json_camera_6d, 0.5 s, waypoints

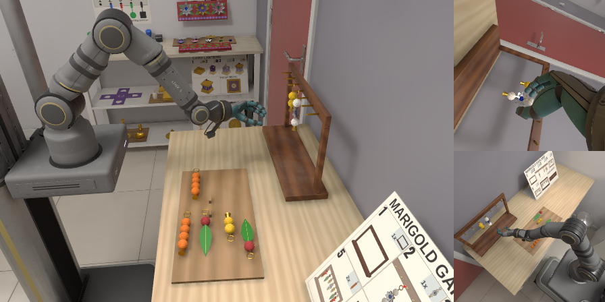R 108 -105 1102, 91 42 7, 28 -71 64, 33, tips 12 17 104, 18 62 105, 4 62 105. Base. Camera 703, -2 -84 -55
{"arm": {"position": [0.108, -0.105, 1.102], "rotation": [-0.318, 0.562, 0.764, 0.279, -0.714, 0.642], "gripper": 0.033, "thumb": [0.012, 0.017, 0.104], "index": [0.018, 0.062, 0.105], "middle": [0.004, 0.062, 0.105]}, "base": [0.000, 0.000, 0.000]}

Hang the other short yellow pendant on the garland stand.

{"arm": {"position": [0.065, 0.000, 1.034], "rotation": [-0.450, 0.134, 0.883, 0.693, -0.571, 0.440], "gripper": 0.033, "thumb": [0.012, 0.017, 0.104], "index": [0.018, 0.062, 0.105], "middle": [0.003, 0.062, 0.105]}, "base": [0.000, 0.000, 0.000]}
